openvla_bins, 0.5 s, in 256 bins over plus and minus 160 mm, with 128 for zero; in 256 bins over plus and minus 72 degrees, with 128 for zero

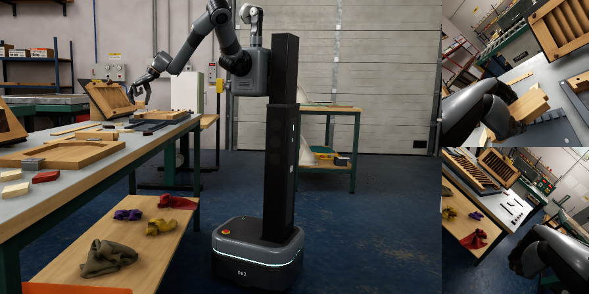R 96 -371 2557, -2 99 16, -100 -2 -4, 0, tips 15 38 122, 24 49 124, 6 50 124, -13 51 121. L -378 -212 1730, -3 99 17, 98 -1 21, 38, tips 17 -20 124, 26 -75 124, 6 -74 125, -14 -43 56. Base. Camera 1051, 2 -99 -17

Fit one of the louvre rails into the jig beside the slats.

128 128 128 128 128 128 0 128 128 128 128 128 128 128 128 128 128 128 128 127 115 207 127 164 134 63 128 128 128 128 128 128 128 128 128 128 128 128 128 128 128
